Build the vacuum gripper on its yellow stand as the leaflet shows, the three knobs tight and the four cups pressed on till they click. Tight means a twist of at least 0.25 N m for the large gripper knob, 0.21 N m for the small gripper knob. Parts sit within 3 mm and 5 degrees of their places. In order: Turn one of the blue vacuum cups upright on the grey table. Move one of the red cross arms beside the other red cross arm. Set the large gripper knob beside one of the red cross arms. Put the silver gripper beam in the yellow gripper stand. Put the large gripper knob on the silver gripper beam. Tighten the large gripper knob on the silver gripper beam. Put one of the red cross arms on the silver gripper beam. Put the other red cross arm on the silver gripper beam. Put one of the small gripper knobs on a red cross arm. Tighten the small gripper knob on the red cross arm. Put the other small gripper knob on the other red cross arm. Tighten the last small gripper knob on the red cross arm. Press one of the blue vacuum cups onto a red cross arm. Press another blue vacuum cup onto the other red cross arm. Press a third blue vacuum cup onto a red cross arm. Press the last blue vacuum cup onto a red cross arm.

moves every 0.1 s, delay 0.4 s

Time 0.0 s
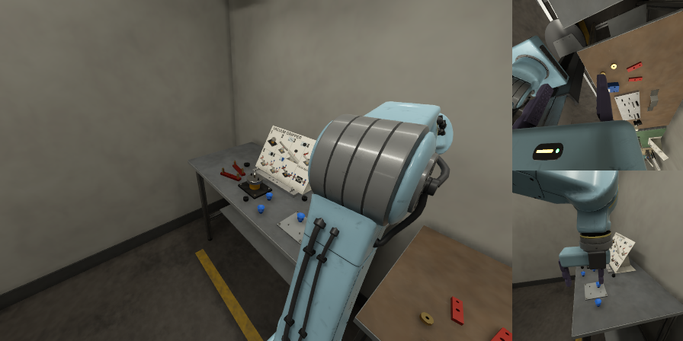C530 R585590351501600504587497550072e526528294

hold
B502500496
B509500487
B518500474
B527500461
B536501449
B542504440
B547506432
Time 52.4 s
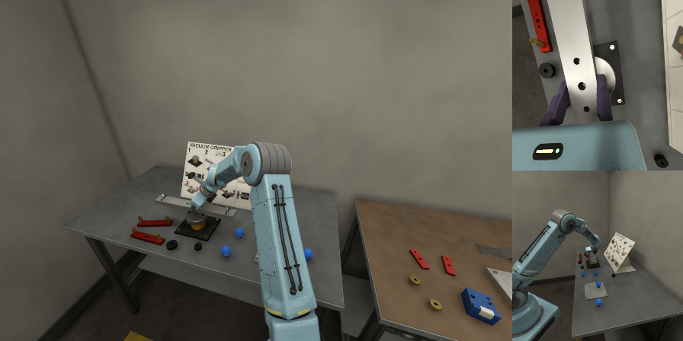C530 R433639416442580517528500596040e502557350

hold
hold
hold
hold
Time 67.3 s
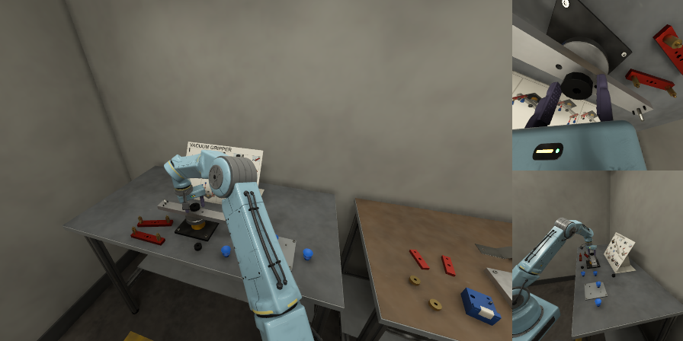C530 R427641407500600500423500436056e482567353

R512500501499451501500e519502507
R511500502499452500500e518505509
R510501504500453500500e517507510
R509500506500453501500e515507509
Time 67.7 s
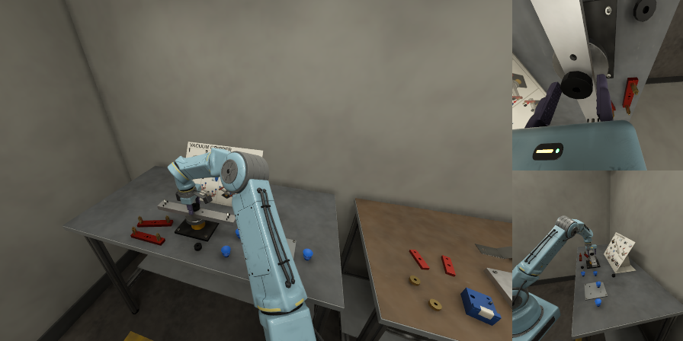C530 R432641404500600500493500400056e490565354

R508500508500454501500e511507507
R506500509500457500500e507508506
R502500507500466500500
R497500506499480500500
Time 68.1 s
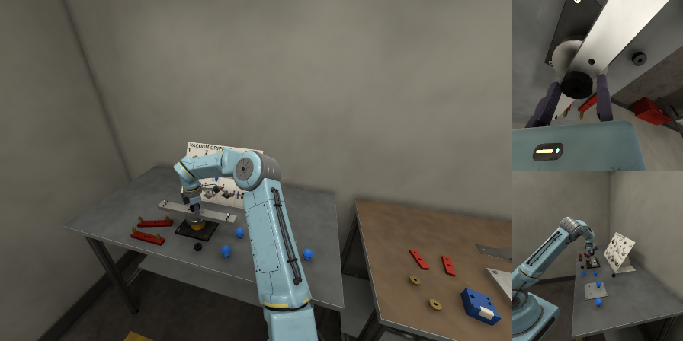C530 R437641405500600500562500421056e498567358

R496500504499491500460
R498500501500497500460
R500500500500500500460
R499500500500500500460
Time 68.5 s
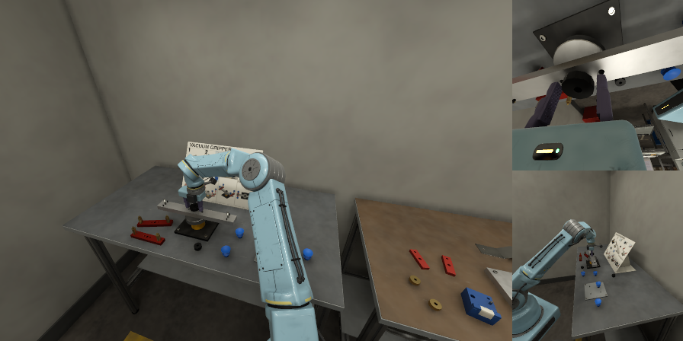C530 R438641409500600500594500467056e501570360

R500500500500500500490
R500500500500500500490
R499500498500511500490
R498501495500530500500
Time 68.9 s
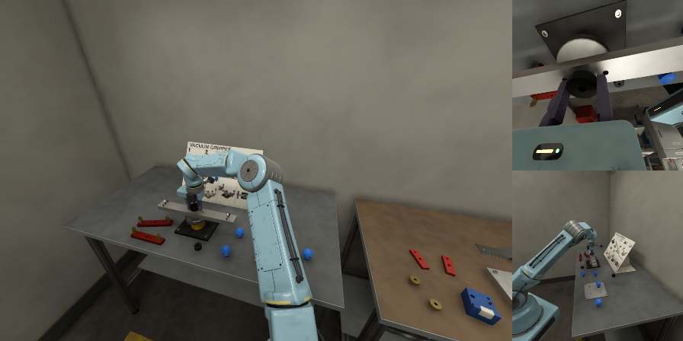C530 R437641409500600500596500472040e500571361

R496501494500543500500
R494501494500548499500e481485485
R493501495500549499500e478485484
R492501496501551499500
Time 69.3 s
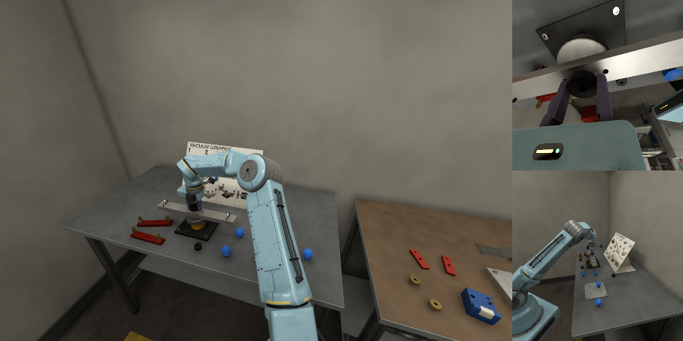C530 R437641409500600500591500459040e499571361

R492501497500550499500
R492501499500551499500
R491501500500553499500
R491501502500554498500
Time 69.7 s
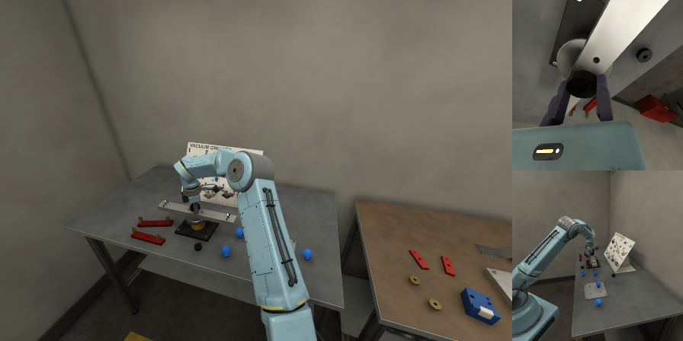C530 R434642406499600500540500409040e493566356

R492501504500553498500
R493501505500553499500e486505497
R495501506500554499500e487506498
R496501508500556499500e485506498
